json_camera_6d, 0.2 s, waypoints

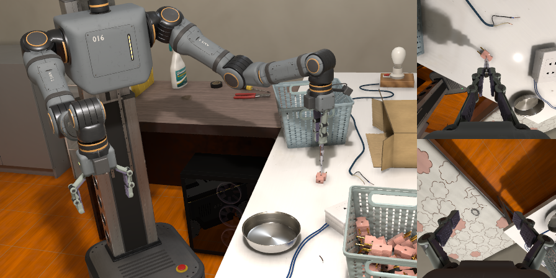R -242 152 1185, 9 90 42, 89 -27 38, 106. L 334 -7 1494, 10 90 42, 33 37 -87, 11. Camera 806, -9 -90 -42
{"right": {"position": [-0.242, 0.152, 1.185], "rotation": [-0.453, -0.341, 0.823, 0.887, -0.268, 0.377], "gripper": 0.106}, "left": {"position": [0.334, -0.007, 1.494], "rotation": [0.941, -0.222, 0.257, 0.326, 0.374, -0.868], "gripper": 0.011}}

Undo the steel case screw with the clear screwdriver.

{"right": {"position": [-0.242, 0.152, 1.184], "rotation": [-0.453, -0.340, 0.824, 0.887, -0.269, 0.376], "gripper": 0.106}, "left": {"position": [0.333, -0.007, 1.497], "rotation": [0.938, -0.223, 0.266, 0.334, 0.374, -0.865], "gripper": 0.002}}
